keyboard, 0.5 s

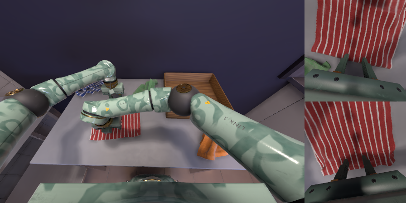R -194 496 215, -1 99 16, 99 0 10, 41. L -216 496 388, 1 99 -16, -100 -1 -10, 40. Base. Head 0 52. Camera 1337, 0 79 62, 100 0 0

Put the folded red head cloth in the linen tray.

R> f26 L> f25 s1
